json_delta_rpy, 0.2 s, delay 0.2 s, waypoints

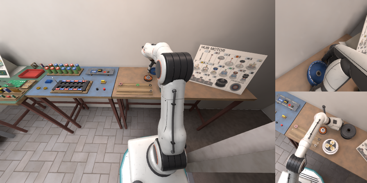R 752 -143 867, 20 5 -98, 23 -97 -1, 75, tips 21 0 177, 22 132 178, 9 62 105, -14 57 94, -30 55 84. Base. Head -9 49. Camera 19 144 1415, 65 -10 -75, -15 -99 0

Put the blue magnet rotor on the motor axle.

{"arm": {"position": {"x": 0.0, "y": -0.1, "z": 0.0}, "rotation": {"roll": -0.4, "pitch": 0.5, "yaw": 0.0}, "grip": 0.48, "thumb": {"thumb_x": 0.0, "thumb_y": 7.5, "thumb_z": 0.0}, "index": {"index_x": 0.0, "index_y": -9.5, "index_z": 0.0}, "middle": {"middle_x": -0.7, "middle_y": 0.0, "middle_z": 0.3}, "ring": {"ring_x": -0.5, "ring_y": 0.0, "ring_z": 0.1}, "little": {"little_x": 0.4, "little_y": 0.0, "little_z": 0.1}}, "base": {"forward": 0.6, "left": -0.1, "turn_left": 0.0}, "head": {"pan": 0.4, "tilt": 0.4}}
